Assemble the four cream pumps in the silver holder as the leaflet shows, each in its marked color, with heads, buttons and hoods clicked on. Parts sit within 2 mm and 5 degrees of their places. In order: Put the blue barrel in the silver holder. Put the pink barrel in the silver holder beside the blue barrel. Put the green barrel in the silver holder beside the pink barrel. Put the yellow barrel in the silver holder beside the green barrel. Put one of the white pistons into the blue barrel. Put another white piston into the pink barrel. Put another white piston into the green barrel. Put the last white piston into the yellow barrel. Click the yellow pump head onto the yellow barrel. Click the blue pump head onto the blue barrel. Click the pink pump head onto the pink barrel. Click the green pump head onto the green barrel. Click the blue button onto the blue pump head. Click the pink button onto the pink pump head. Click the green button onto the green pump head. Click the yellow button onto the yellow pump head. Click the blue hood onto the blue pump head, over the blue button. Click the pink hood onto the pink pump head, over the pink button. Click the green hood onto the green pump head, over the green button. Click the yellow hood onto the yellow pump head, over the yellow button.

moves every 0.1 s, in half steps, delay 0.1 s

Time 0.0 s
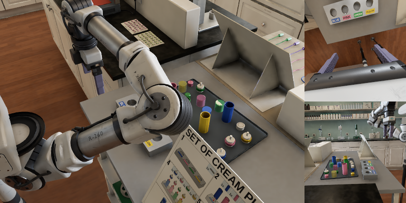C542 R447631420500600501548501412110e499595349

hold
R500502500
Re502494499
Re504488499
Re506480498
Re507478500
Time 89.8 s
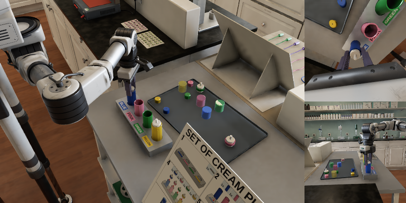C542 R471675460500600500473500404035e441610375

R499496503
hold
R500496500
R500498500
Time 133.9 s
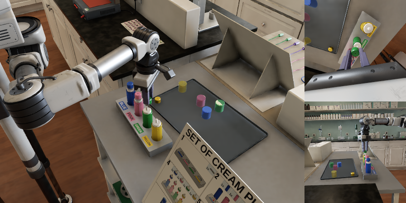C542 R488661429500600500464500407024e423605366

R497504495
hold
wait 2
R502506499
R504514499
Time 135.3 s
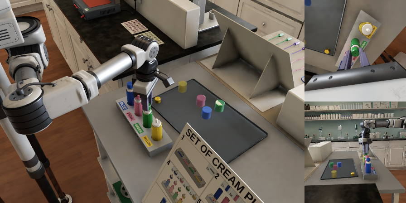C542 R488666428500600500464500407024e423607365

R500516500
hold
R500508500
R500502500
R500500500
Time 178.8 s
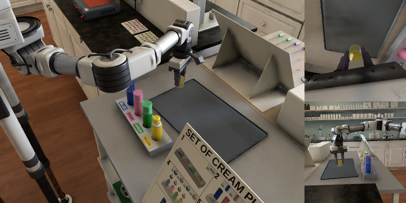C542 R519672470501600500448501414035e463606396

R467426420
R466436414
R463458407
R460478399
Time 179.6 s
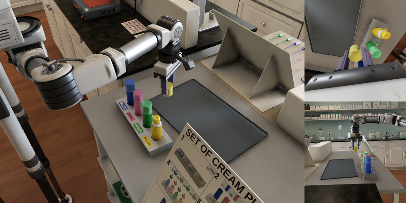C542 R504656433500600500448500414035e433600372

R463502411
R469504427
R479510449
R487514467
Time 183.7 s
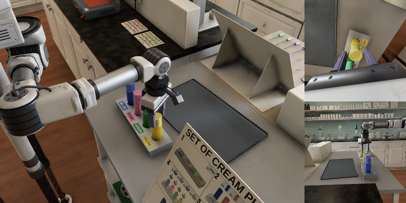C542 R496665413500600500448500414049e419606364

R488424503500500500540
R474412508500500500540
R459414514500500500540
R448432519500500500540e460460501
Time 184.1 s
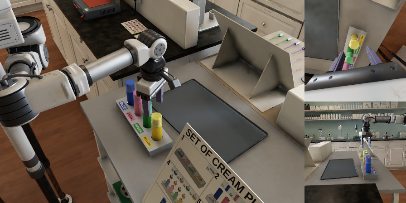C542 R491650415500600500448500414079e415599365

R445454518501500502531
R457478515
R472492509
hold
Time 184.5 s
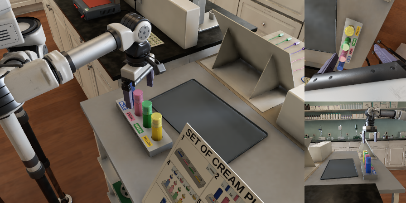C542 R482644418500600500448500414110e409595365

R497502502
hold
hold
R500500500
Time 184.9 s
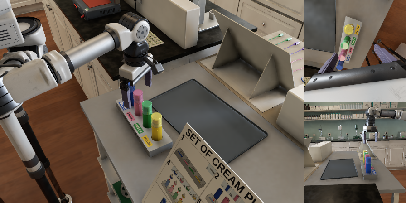C542 R482644418500600500448500414110e409595365

hold
hold
hold
hold
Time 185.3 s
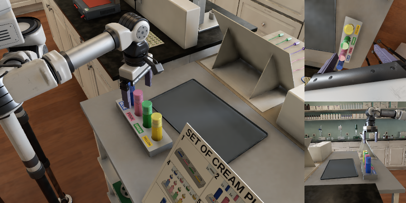C542 R482644418500600500448500414110e409595365

done
